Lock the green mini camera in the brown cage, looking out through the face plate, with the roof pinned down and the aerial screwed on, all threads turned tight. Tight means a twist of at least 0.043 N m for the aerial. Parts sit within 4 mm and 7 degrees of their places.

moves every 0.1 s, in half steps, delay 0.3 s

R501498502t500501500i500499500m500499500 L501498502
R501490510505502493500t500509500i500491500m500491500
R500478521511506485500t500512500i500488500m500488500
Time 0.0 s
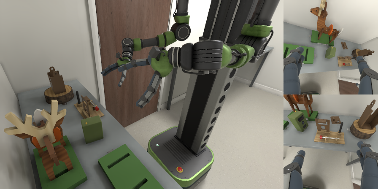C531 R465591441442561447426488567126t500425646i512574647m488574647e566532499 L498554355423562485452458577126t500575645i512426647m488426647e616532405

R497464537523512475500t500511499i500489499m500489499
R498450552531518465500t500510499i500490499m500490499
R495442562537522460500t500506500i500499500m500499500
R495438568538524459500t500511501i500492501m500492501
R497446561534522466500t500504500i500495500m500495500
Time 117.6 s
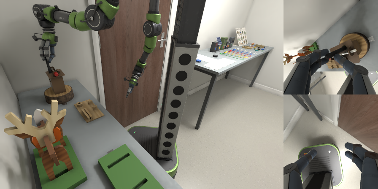C531 R482665523468595498516507598069t500456645i512543646m488543646e524532520 L379568445503576435496565576013t500518646i512486647m488490647e458514435

L507498496500548500500t500495499i500504499m500502499
L512498492500582500500t500490496i500508497m500505497
L512498487500612500500t500486495i500511496m500507496
L511498485500632500500t500488495i500511496
L510498484500638500500i500512495m500504498
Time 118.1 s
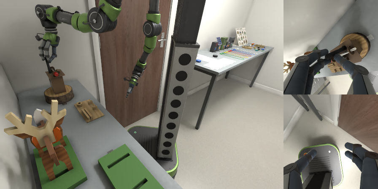C531 R482665523468595498516507598069t500456645i512543646m488543646e524532520 L379568445491576436511565576009t500516645i512486646m488495646e461516434

L506498482500640500500t500495498i500510496m500499500
L501498483500640500500t500496499i500509497m500498501
L497500484500640500500t500495499i500511496m500499501
L495500485498640501500t500493498m500501500
L491500487498640501500t500492497i500512495m500502499
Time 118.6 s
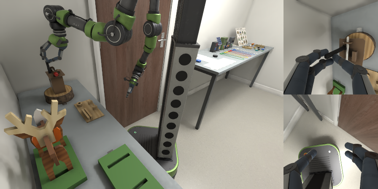C531 R482665523468595498516507598069t500456645i512543646m488543646e524532520 L379568442439577481573564523003t500513644i512486647m488500643e482528423

L488500489498640501500t500491496i500514494m500503498
L486500493500640500500t500493497i500513495m500501499
L486498496500640500500t500492496i500514494m500502499
L489498499500640500500t500492497
L489498502498640501500
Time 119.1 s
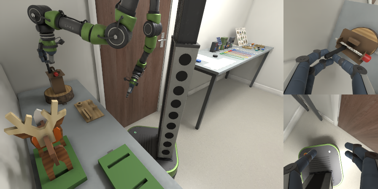C531 R482665523468595498516507598069t500456645i512543646m488543646e524532520 L377568441450577540560564452001t500512644i512486647m488501643e481528418

L490498506498640501500
L492498509500640500500
L495498512500640500500
L498498513500640500500
L499498514500640500500
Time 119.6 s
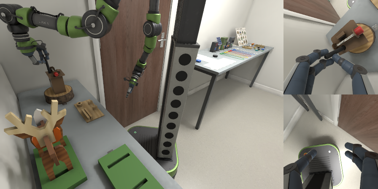C531 R482665522468595498516507598069t500456645i512543646m488543646e524532520 L375568442512577563486564424001t500512644i512486647m488502642e460518416

L503498513500636500500
L505498512500616500500
L508496509501590502500
L507496505500552500500
L504498502500524500500t500494498m500500501
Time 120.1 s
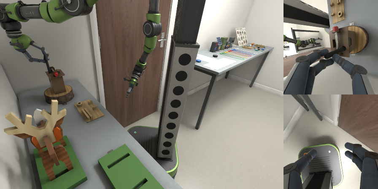C531 R482665523468595498516507598069t500456645i512543646m488543646e524532520 L375568444563576514426564482001t500512644i512486647m488502642e437497426

L503498497t500495499i500512495m500499501
Lt500499500i500509496m500496502
hold
L504498499t500499500
hold
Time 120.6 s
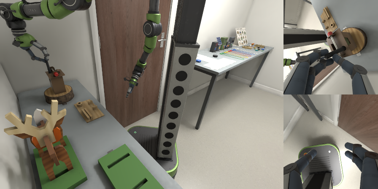C531 R482665523468595498516507598069t500456645i512543646m488543646e524532520 L376568445564577499423564500002t500513644i512486647m488501643e436495429

Lt500499500i500505498
Lt500499500i500499500m500501500
L503498497500488500500t500501500i500498500m500499500
L502498496500466500500t500503500i500497500m500498500
L501498492500436500500t500505500i500497500m500496500
L502498487500406500500t500505500i500497500m500496500
L503498485500386500500t500501500
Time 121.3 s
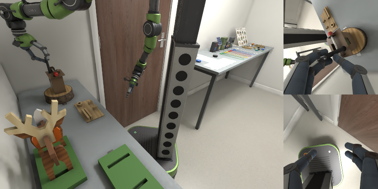C531 R482665523468595498516507598069t500456645i512543646m488543646e524532520 L376568445564577501423564498005t500513645i512484647m488498644e437495429

L506498482500376500500t500499500m500498500
L507498483500372500500t500499500i500500499m500494500
L511498488500372500500m500492501
L512498490500372500500i500501500m500493501
L513498491500372500500
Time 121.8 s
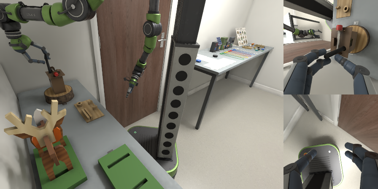C531 R482665523468595498516507598069t500456645i512543646m488543646e524532520 L375568443548577542442564449013t500518645i512481647m488494644e444505421

L515500495500372500500
L516500497500372500500
L516500500501372502500
L515498503501372502500
L514498504500372500500
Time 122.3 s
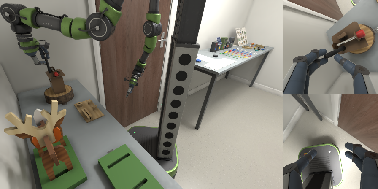C531 R482665523468595498516507598069t500456645i512543646m488543646e524532520 L376568441484577562519564425016t500517645i512481647m488486645e470523416

L514498507500372500500
L512500508500372500500t500501500m500499500
L511500509501372502500t500501501m500497501
L508500512501372502500t500502501
L506498513501370502500m500497501
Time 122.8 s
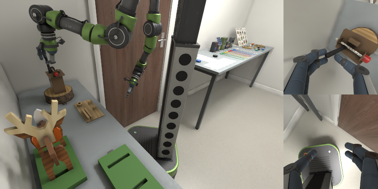C531 R482665523468595498516507598069t500456645i512543646m488543646e524532520 L378568442439577520572564474016t500517645i512482647m488486645e483528420

L502498514500370500500
L500498513500370500500
L498498513500372500500
L496498511501372502500
L495498510501384502500
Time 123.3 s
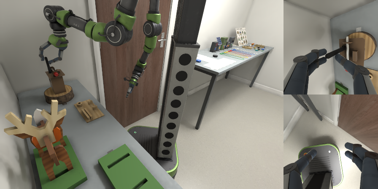C531 R482665523468595498516507598069t500456645i512543646m488543646e524532520 L379568443446576465565565540020t500519645i512482647m488483646e478526426

L495498507501404502500
L500498503501436502500
L502498499501466502500
hold
L503498497
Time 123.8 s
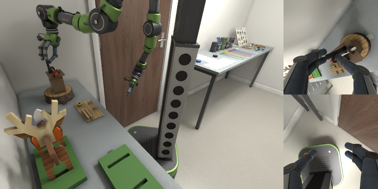C531 R482665523468595498516507598069t500456645i512543646m488543646e524532520 L379568445495576435507565576020t500519646i512482647m488482646e461516435

hold
hold
Lt500495500i500506500m500504500
hold
L502498499500502500500t500495500i500506500m500504500
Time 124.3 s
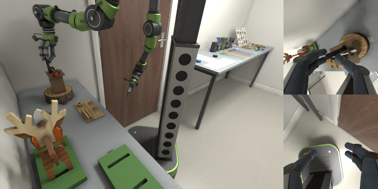C531 R482665523468595498516507598069t500456645i512543646m488543646e524532520 L379568445504576436495564576020t500519646i512482647m488482646e458514435

Lt500500499i500501499m500505500
L504498499500502500500t500501499i500501499
Lm500505500
L504498499500502500500m500505500
L503498497500506500500m500505500
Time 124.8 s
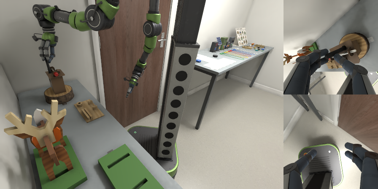C531 R482665523468595498516507598069t500456645i512543646m488543646e524532520 L379568445503576436496564576013t500517645i512485647m488488646e458514435

L506498498500524500500m500505500
L507500496500548500500t500496499i500504499m500502499
L510500494500582500500t500491497i500508497m500505497
L512498490500612500500t500487495i500511496m500507496
L511498485500632500500i500511495
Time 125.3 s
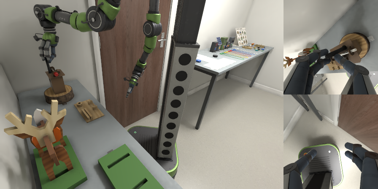C531 R482665523468595498516507598069t500456645i512543646m488543646e524532520 L379568445498576436503564576010t500517645i512486647m488494647e459515435

L508498482500638500500i500513495m500505498
L504498483500640500500
L501498483499640498500
L498498486498640501500t500493498i500512496m500499501
L495500485498640501500t500497499i500508497m500496502
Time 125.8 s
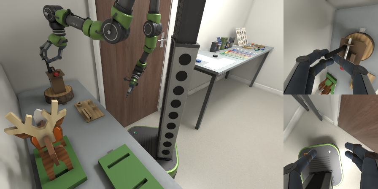C531 R482665523468595498516507598069t500456645i512543646m488543646e524532520 L379568443448577463562564545002t500513644i512486647m488502643e476525427

L492500488498640501500t500496499i500510496m500497501
L489500491500640500500t500498500i500508497m500496501
L489500494500640500500m500498501
L486500496500640500500t500496499i500509496m500500501
L489500499500640500500t500494498i500511496m500502499
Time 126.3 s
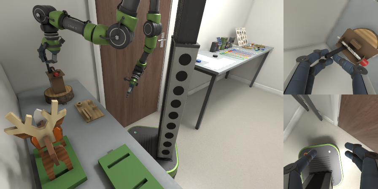C531 R482665523468595498516507598069t500456645i512543646m488543646e524532520 L378568441442577528569564466003t500513644i512486647m488499644e483528419

L489500502498640501500t500493497i500512495m500503498
L490498506498642501500t500493497i500513495m500504498
L491498508500642500500t500492497i500515494
L494498511500640500500
L496498514500640500500t500492497m500502499
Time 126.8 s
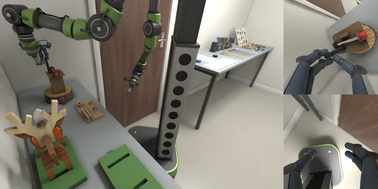C531 R482665523468595498516507598069t500456645i512543646m488543646e524532520 L376568442498577564503564423002t500512644i512486647m488500643e465521416

L500498516501640502500
L505498515500636500500
L505498512500616500500
L507496508500588500500
L505496503500552500500
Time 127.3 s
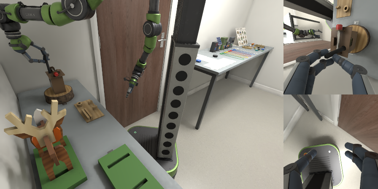C531 R482665523468595498516507598069t500456645i512543646m488543646e524532520 L375568444559576525430564469001t500512644i512486647m488502643e439500424

Lt500495499i500513495m500499501
Lt500497499i500511495m500497501
Lt500499500i500510496m500496502
L504498499
Li500507498m500499501
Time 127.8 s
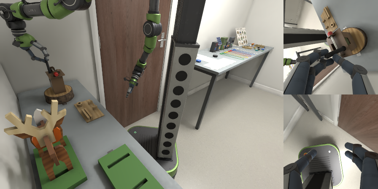C531 R482665523468595498516507598069t500456645i512543646m488543646e524532520 L376568445564577500423564500002t500513644i512486647m488501643e436495429

Lt500499499i500502499m500501499
L504498499500498500500t500501500i500499500
L505498496500484500500t500502500i500498500m500499499
L502498493500468500500t500504500i500497499m500497500
L502498487500446500500t500505500i500496499m500495500
L503498485500428500500t500506501m500487502
L505498485500416500500t500502501m500487502
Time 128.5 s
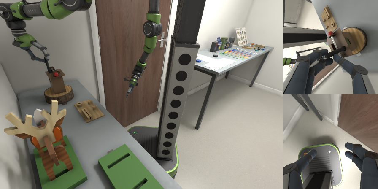C531 R482665523468595498516507598069t500456645i512543646m488543646e524532520 L376568445564577501423564497005t500515644i512485647m488499643e437495428

L508498485500412503500t500500501i500499500m500489502
L514498488489412515500i500501500m500493501
L516496491474414525500i500501500m500496501
L519494497460414530500m500498501
L518492503453414528500
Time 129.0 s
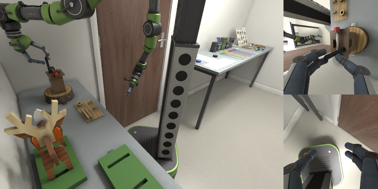C531 R482665523468595498516507598069t500456645i512543646m488543646e524532520 L376568443554577534435564458019t500520645i512481647m488485645e443504422

L517494507449414523500
L512496508448416516500
L508496509445426510500
L505496509446442505500
L504496507460464500500
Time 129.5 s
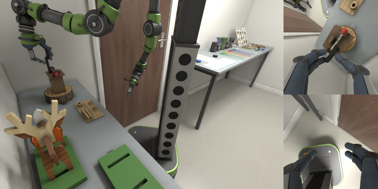C531 R482665523468595498516507598069t500456645i512543646m488543646e524532520 L378567442512594532471534411020t500519645i512482646m488481647e461518424

hold
hold
hold
hold
L503498500t500497500i500503500m500503500
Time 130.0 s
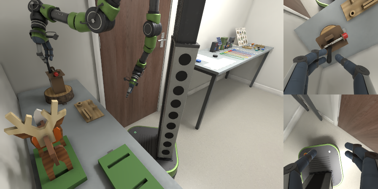C531 R482665523468595498516507598069t500456645i512543646m488543646e524532520 L379567443500600500509500400020t500519645i512482646m488481647e459515432

L504500502500502500500t500495500i500505500m500505500
Lt500495500m500505500
L504500502t500495500i500505500m500505500
L503498500501502502500t500495500i500505500m500500499
L502498499500500500500t500495500i500505500m500499500
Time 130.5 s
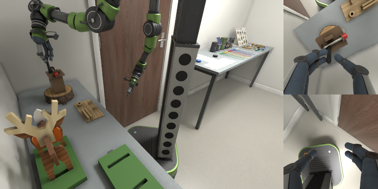C531 R482665523468595498516507598069t500456645i512543646m488543646e524532520 L379567443500600500508500400016t500517646i512484647m488484647e459515432

Lt500495500i500505500
Lt500499500i500505500
Lt500499500i500501500m500501500
Lt500497498i500501499m500504499
Lt500495498i500501499
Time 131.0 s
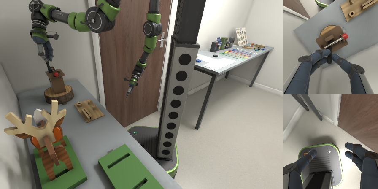C531 R482665523468595498516507598069t500456645i512543646m488543646e524532520 L379567443500600500508500400005t500510646i512491647m488485647e459515432

L504498499500506500500t500490495i500506497m500508497
L504498499501514502500t500486493i500508496m500511495
L504498499501520502500m500512495
L503498497501522502500i500506497m500513495
L502498499500516500500t500489495i500505498
hold
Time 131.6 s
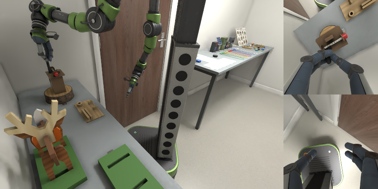C531 R482665523468595498516507598069t500456645i512543646m488543646e524532520 L379567443500600500505500400000t500507644i512497644m488485647e460516432

L503498500
L503498500500502500500m500514495
Lt500488494i500505498
Lt500487494
Li500505497m500514494
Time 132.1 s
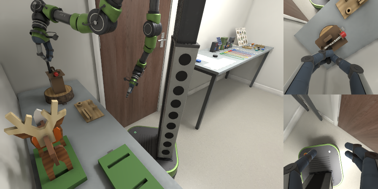C531 R482665523468595498516507598069t500456645i512543646m488543646e524532520 L379567443500600500494500400000t500507644i512499644m488485646e462517432

Li500506497m500515494
Lt500486493
L504498502
Li500506497m500516494
Lt500485492i500507496m500517493
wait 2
L503498500500508500500
L503498500500516500500
L504498499498524501500
L504498499498530501500
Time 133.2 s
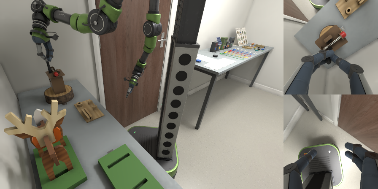C531 R482665523468595498516507598069t500456645i512543646m488543646e524532520 L379567443500600500493500400000t500506644i512500643m488486646e462517432

L503498497500538500500
L502498499500542500500
L503498497500546500500
L502498499500546500500
L502498499500546500500
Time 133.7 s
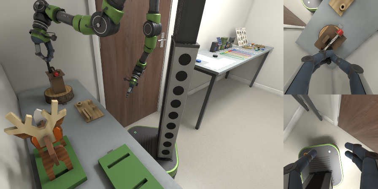C531 R482665523468595498516507598069t500456645i512543646m488543646e524532520 L379567443500600500469500405000t500506644i512500643m488486646e466520430

L502496499500546500500
L502498499500548500500
L502498499501548502500
L503496500501548502500
L503498500500548500500
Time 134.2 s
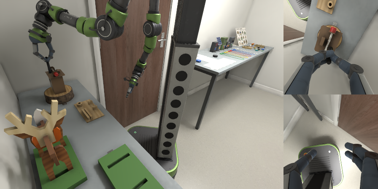C531 R482665523468595498516507598069t500456645i512543646m488543646e524532520 L379567442500600500441500419000t500506644i512500643m488486646e470522429

L502498499500548500500
L502498499500546500500
L503498500501546502500
L503498500500546503500
L503498500500548500500
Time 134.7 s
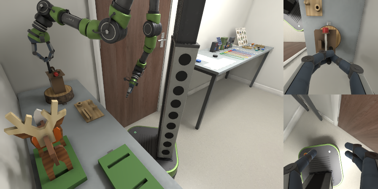C531 R482665523468595498516507598069t500456645i512543646m488543646e524532520 L378567442500600500416500446000t500506644i512500643m488487646e474524426

L501498502500548500500
L501498502500548500500
L500498503501544502500
L500496503501532502500
hold
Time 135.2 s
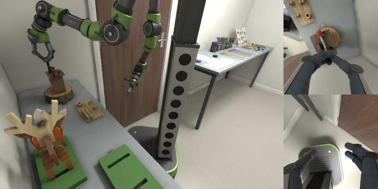C531 R482665522468595498516507598069t500456645i512543646m488543646e524532520 L378567442500600500402500478000t500506644i512500643m488487646e477526424

hold
hold
Lt500486493
Lt500489495i500505498m500512495
Lt500496498i500502499m500504498
L504498502500496500500t500501500i500499500m500499500
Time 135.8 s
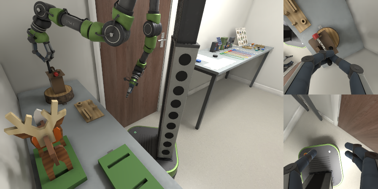C531 R482665522468595498516507598069t500456645i512543646m488543646e524532520 L377567442500600500400500495000t500506644i512499643m488487646e478526422

L504498502500478500500t500502500i500498500m500498500
L507498502500452500500t500503500i500497500m500497500
L508498503500420500500t500504500i500496500m500496500
L508498503500392500500t500507500i500491501
L505498503500376500500t500507500i500490502m500500501
L505498503500370500500t500507501i500491503
L505498503498370501500t500505501
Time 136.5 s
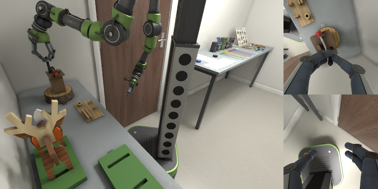C531 R482665523468595498516507598069t500456645i512543646m488543646e524532520 L379567442500600500407501463005t500511644i512496644m488484646e476525425

L504496505497374500500t500501501i500497501m500501500
L504496505497392500500t500498500
L504496502499418498500i500499500
L503498500500452500500
L503498497500478500500
